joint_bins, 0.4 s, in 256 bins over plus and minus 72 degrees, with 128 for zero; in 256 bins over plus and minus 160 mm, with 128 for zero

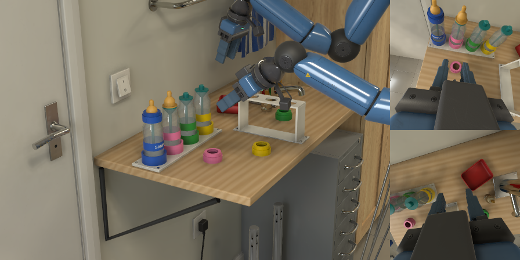R joints 0 20 106 -8 -108 20, 586 -248 204, 31 -14 -94, -41 -91 0, 46. L joints -11 -8 124 8 -66 -9, 524 105 179, 72 -26 -64, -34 -94 0, 29. Torso joints 800. Base. Camera 260 1647 731, 20 -91 -37, -98 -21 -2

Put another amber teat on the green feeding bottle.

150 125 132 133 129 115 124 128 128 128 128 128 128 79 128 128 128 128
